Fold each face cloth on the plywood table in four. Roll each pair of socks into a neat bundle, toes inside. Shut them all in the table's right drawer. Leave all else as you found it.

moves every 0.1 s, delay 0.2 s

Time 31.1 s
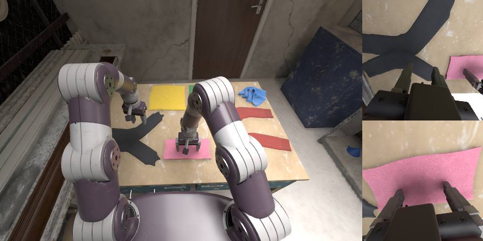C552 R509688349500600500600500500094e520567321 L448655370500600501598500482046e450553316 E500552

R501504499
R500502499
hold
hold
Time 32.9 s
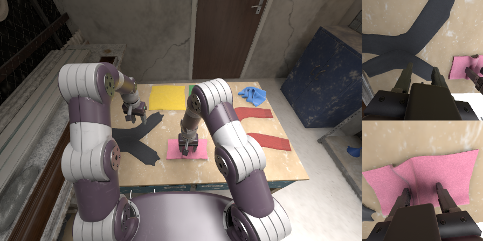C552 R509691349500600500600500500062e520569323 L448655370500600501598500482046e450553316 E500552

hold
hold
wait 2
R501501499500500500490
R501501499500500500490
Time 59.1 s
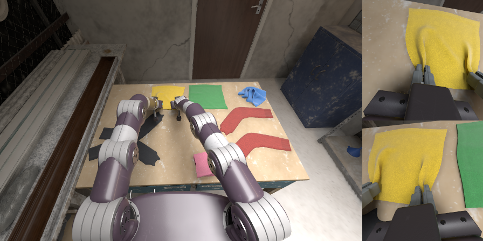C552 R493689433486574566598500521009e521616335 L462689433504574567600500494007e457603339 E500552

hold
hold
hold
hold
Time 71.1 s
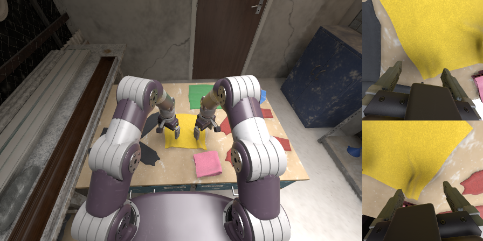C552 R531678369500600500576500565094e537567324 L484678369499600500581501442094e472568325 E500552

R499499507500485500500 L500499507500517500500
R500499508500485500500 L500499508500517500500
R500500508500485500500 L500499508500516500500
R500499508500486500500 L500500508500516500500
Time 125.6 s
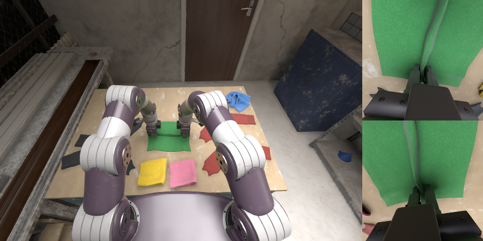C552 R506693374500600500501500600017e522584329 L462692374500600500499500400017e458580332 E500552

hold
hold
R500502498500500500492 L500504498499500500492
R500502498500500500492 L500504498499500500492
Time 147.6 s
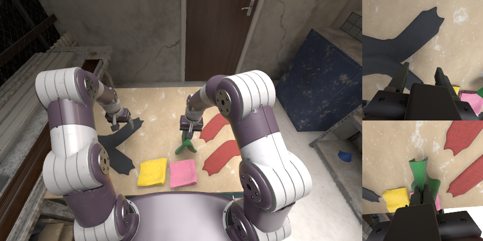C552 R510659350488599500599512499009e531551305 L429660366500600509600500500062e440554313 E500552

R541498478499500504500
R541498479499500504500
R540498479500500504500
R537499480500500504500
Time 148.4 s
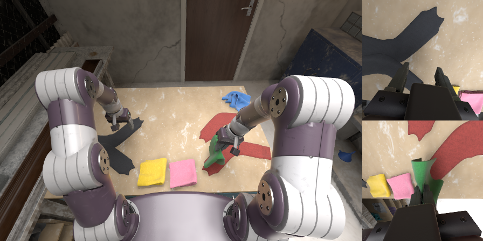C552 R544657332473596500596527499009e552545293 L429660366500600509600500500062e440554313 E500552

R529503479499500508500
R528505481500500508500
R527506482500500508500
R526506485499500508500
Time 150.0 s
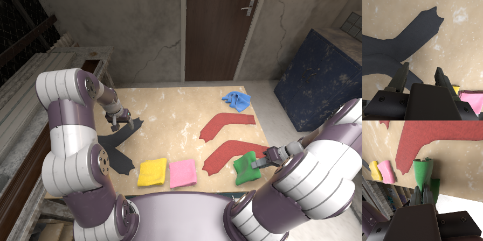C552 R584670316444583500583556500009e590561295 L429661366500600509600500500062e440554313 E500552

R515508499500500499500
R512508499500500499500
R509506499500500499500
hold
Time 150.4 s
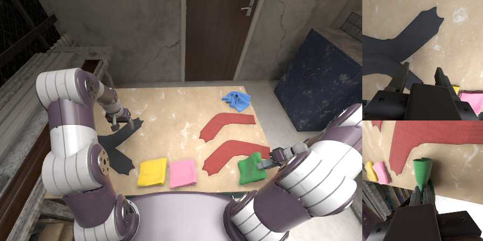C552 R591673316445583500583555500009e594565295 L429661366500600509600500500062e440554313 E500552

hold
R499499499
hold
hold
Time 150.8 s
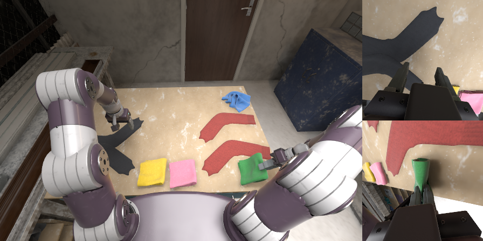C552 R593674316445584500584555500009e595566295 L429661366500600509600500500062e440554313 E500552

hold
hold
R498499500
hold
R499499499
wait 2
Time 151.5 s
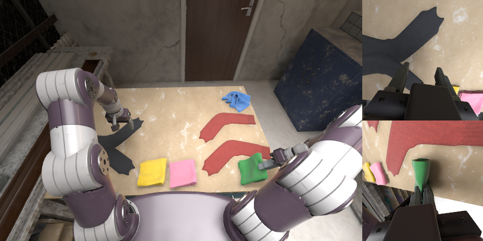C552 R593674316445584500584555500009e595566295 L429661366500600509600500500062e440554313 E500552

R503500499
R506502500500500499500
R510506500500500498500
R512508500500500497500
R512509500500500497500
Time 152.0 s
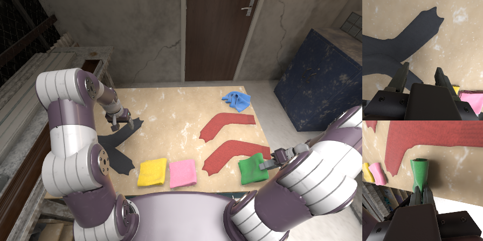C552 R595675317446584500584554500009e596567295 L429661366500600509600500500062e440554313 E500552

R511509500500500497500
R511510500500500497500
R510511500500500497500
R509512500501500497500
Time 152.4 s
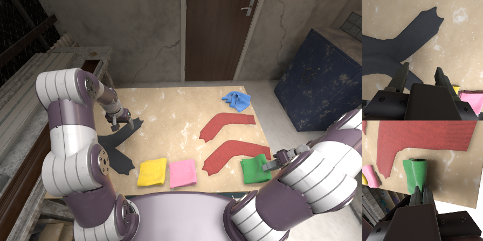C552 R600680317450586500586550499009e598570296 L429661366500600509600500500062e440554313 E500552

R508512500501500497500
R506509500500500497500
R504507499
R502503500500500498500
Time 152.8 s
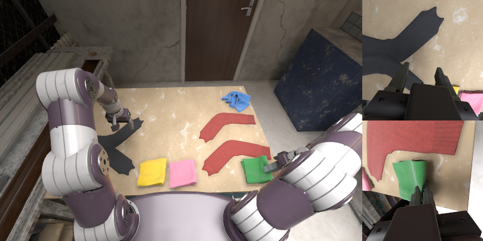C552 R604685317453588500588547500009e601575296 L429661366500600509600500500062e440554313 E500552

hold
R499499499
hold
R499499499500500499533
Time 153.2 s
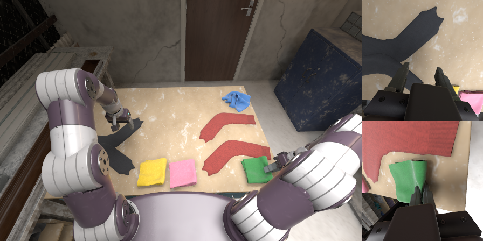C552 R605687317454589500589546500009e601576297 L429661366500600509600500500062e440554313 E500552

hold
hold
R500499499
hold
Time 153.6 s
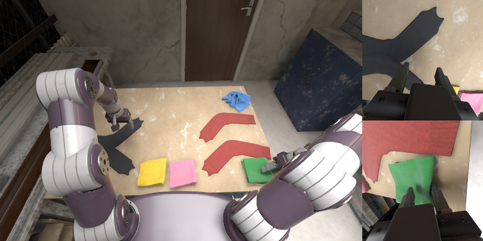C552 R605687317455589500589545500042e601576297 L429661366500600509600500500062e440554313 E500552

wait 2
R502497499
R505494499
R507490499500500498500
R507486500500500497500
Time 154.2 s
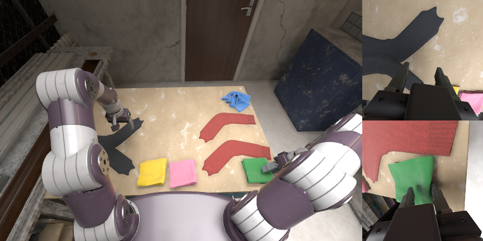C552 R606686317455589500589545500042e601576297 L429661366500600509600500500062e440554313 E500552

R505482501500501496500
R501479504500502494500
R498473512500503492500
R496468521499504490500
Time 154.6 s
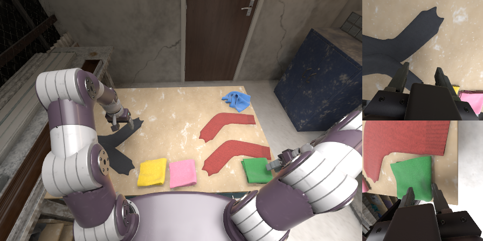C552 R609680318460592500592540499042e599571295 L429660366500600509600500500062e439554313 E500552

R493470528499504489500
R491477532500504489500
R489487533502505490500
R488495533504506492500
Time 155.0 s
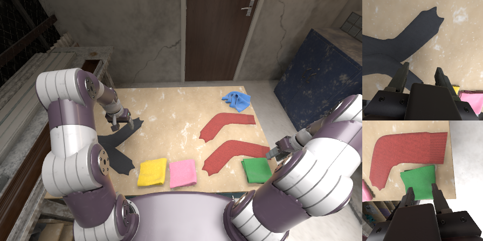C552 R607668328475597501596525493042e589560296 L429661366500600509600500500062e440554313 E500552

R486499533505506493500
R484500534505505493500
R481499536506505493500
R478499538506506493500
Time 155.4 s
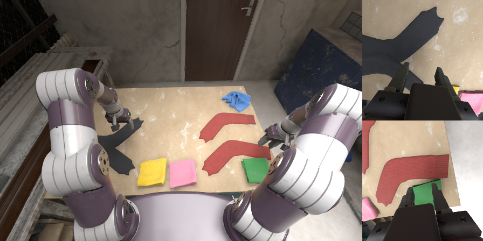C552 R601666344488599508598513485042e580557301 L429661366500600509600500500062e440554312 E500552

R476499539506506493500
R475500540506506493500
R479500533505505494500
R484499524504503496500
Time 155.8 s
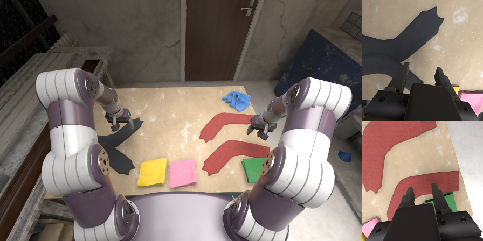C552 R592665361500599516597504478042e572558307 L429661366500600509600500500062e440554312 E500552

R491499513
hold
hold
hold
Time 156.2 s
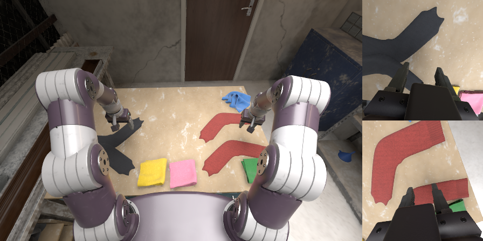C552 R586665370506598520596500474042e566559312 L429661365500600509600500500062e440554312 E500552

hold
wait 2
R501500499
hold
R500499499
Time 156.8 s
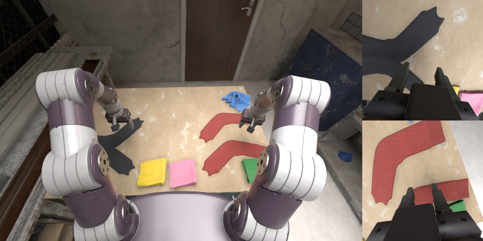C552 R586665370505598520596500474042e566559312 L429661366500600509600500500062e440554312 E500552

hold
R500499500500500500505
R502502507503501499500
R505505517505501498497
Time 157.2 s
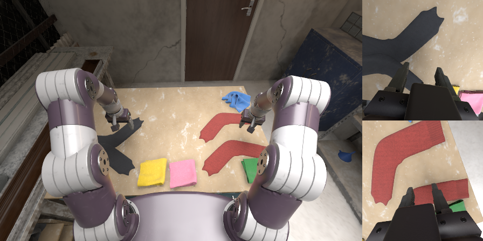C552 R586666370505598520597500474045e566559312 L429661366500600509600500500062e440554312 E500552

R508509528508501497500
R510511537511502497500
R511512541512503496500
R511512541513503496500
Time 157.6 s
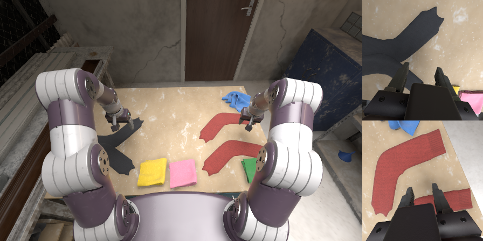C552 R589669380509596528596499472044e567563315 L429661366500600509600500500062e440554312 E500552

R511512541513502496500
R511511541513502496500
R510511541513502496500
R510511541513502496500
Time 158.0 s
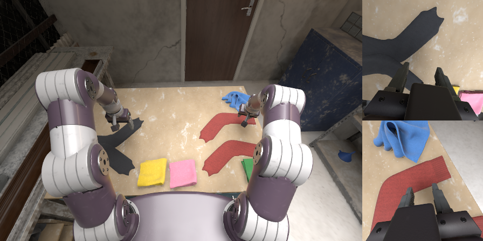C552 R594675398515589544595499469044e568574323 L429661365500600509600500500062e440554312 E500552

R511511541513502495500
R511511539513502496500
R509508531511502497500
R507504522508502497500
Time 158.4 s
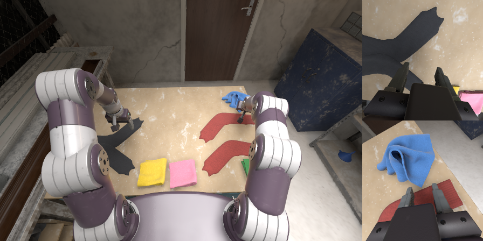C552 R599680415522579558594499466044e569589329 L429661365500600509600500500062e440554312 E500552

R504501512505501498500
hold
R501498500
hold
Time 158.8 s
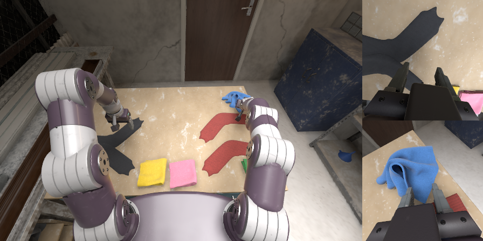C552 R601683424525572564593500464044e569602330 L429661365500600509600500500062e440554312 E500552

hold
R501500503
R503502508
R504505511
R505505512
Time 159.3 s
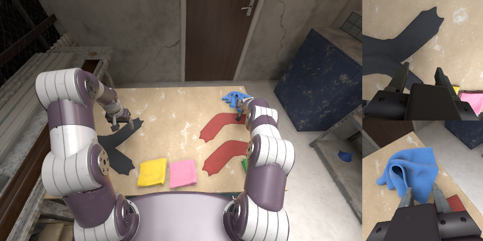C552 R601683425525572565593500464044e569603331 L429661365500600509600500500062e440554312 E500552

R504506510
R503507506
R502508504
R501509502
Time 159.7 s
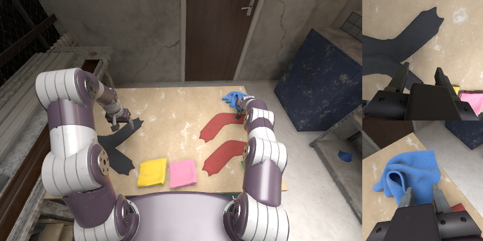C552 R603686430525572564593500464044e570610334 L429661365500600509600500500062e440554312 E500552

R500508500
R500505500
R500503499
hold
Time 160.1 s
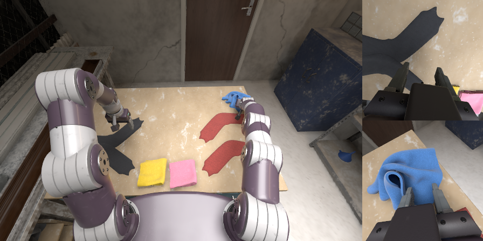C552 R604690431525572564593500464044e570617334 L429661365500600509600500500062e440554312 E500552

hold
R500503498499500500490
R500503498499500500490
R500503498500500500494
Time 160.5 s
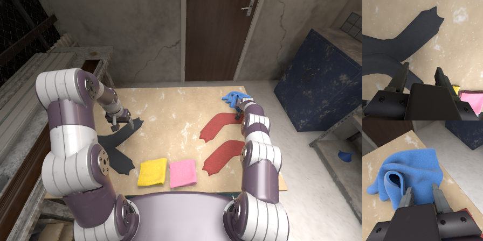C552 R604690432525572565593500464044e570618335 L429661366500600509600500500062e440554312 E500552

hold
hold
hold
hold
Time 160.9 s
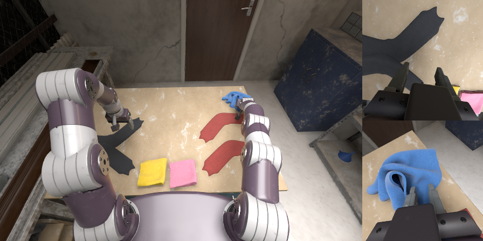C552 R604690432525571565593500464028e570618335 L429661366500600509600500500062e440554312 E500552

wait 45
R500503498499500500490
R500503498499500500490
R500503498499500501492
hold
hold
hold
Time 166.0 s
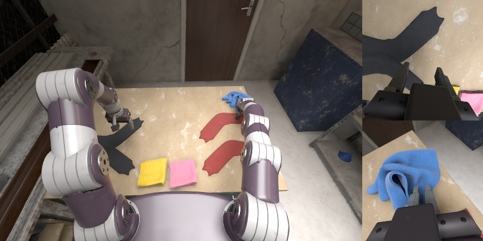C552 R604690432525572565593500464014e570618335 L429661366500600509600500500062e440554312 E500552

hold
hold
R500503497500500500493
R500503497500500500493
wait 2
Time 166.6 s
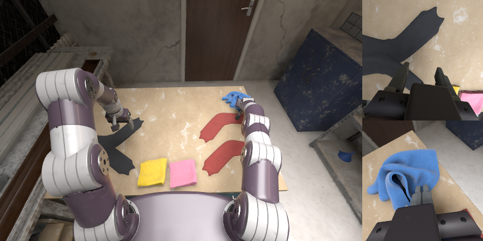C552 R604690432525571565593500464005e571618335 L429661366500600509600500500062e440554312 E500552

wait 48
R499499496
R499495494
R499487493
R498480492
R497477492
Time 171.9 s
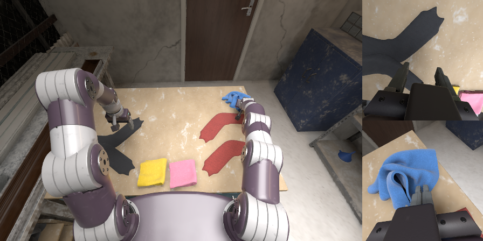C552 R604689431525572565593500464005e570615334 L429661365500600509600500500062e440554312 E500552

R496476492
R496474493
R495473493500498500500
R493470493500497500500
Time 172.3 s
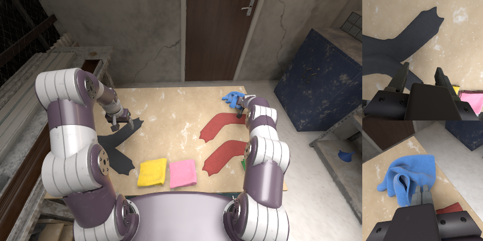C552 R603680428525572565593500464005e570603333 L429660365500600509600500500062e440554312 E500552

R492467492500497500500
R490467492500497500500
R489466493500496500500
R488466493500496500500
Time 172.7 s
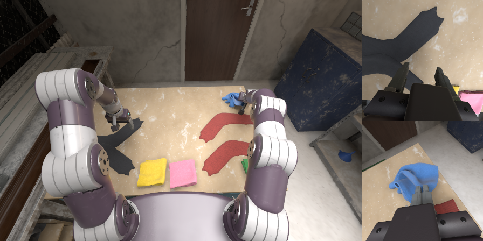C552 R600668425523571566594500467005e569589330 L429661365500600509600500500062e440554312 E500552

R487466493500496500500
R486468492500495500500
R483468492500494500500
R480467492500494500500
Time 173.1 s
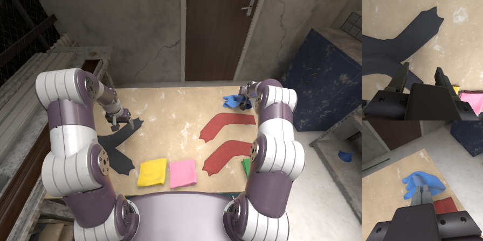C552 R596654423520571568596500472005e567576326 L429661365500600509600500500062e440554312 E500552

R478467491500493500500
R475468491500493500500
R472468491500493500500
R470470490499493501495
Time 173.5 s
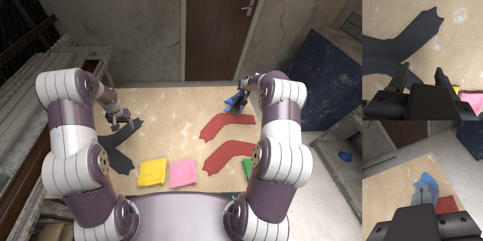C552 R588640419514571569598500481005e563566320 L429661365500600509600500500062e440554312 E500552

R469471490499493501500
R468474489500493500500
R467477489500492500500
R467482489500492501500
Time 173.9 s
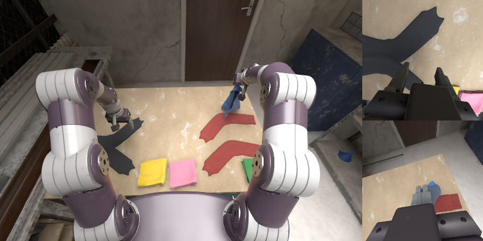C552 R575628416507571570600500491003e558557313 L429661365500600509600500500062e440554312 E500552

R468485488500492501500
R468487488500491500500
R467487487500491500500
R466487487500491500500
